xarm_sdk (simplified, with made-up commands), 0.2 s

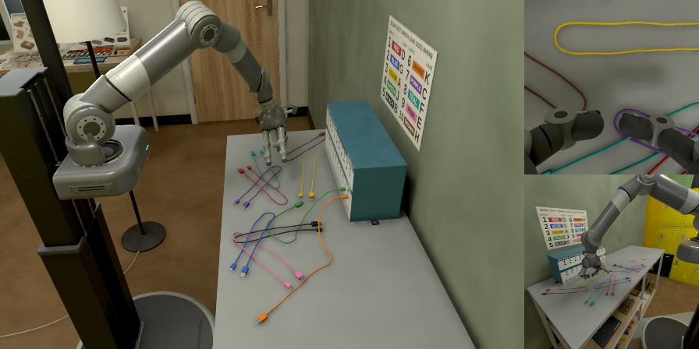R 602 372 87, 29 -10 -95, -26 -97 2, 13, tips 0 -19 158, 30 125 157, 0 17 160, -30 124 157. Base. Camera 510 -1015 893, 0 83 -55, 100 -4 -5
arm.set_servo_cartesian([602.1, 372.0, 87.0, 178.9, -17.7, -14.6])
arm.set_gripper_position(73)
arm.move_thumb(0.0, -19.4, 158.0)
arm.move_index(30.3, 124.7, 156.8)
arm.move_middle(0.0, 17.0, 160.0)
arm.move_ring(-30.3, 124.5, 156.7)
base.move(0.0, 0.0, 0.0)

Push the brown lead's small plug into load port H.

arm.set_servo_cartesian([592.6, 400.1, 61.5, 178.8, -15.9, -15.7])
arm.set_gripper_position(71)
arm.move_thumb(0.0, -19.1, 158.1)
arm.move_index(30.3, 124.3, 157.0)
arm.move_middle(0.0, 17.1, 160.2)
arm.move_ring(-30.3, 123.9, 157.4)
